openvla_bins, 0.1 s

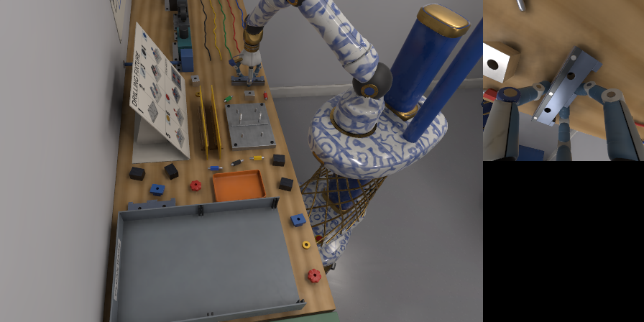R 27 -347 1397, -8 60 80, -10 -80 59, 38, tips 0 -31 146, 21 14 144, -20 14 144. Base. Camera 910, 7 -60 -79

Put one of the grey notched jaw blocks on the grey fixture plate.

130 125 118 128 128 127 41 128 128 128 128 128 128 128 128 128 128 128 128
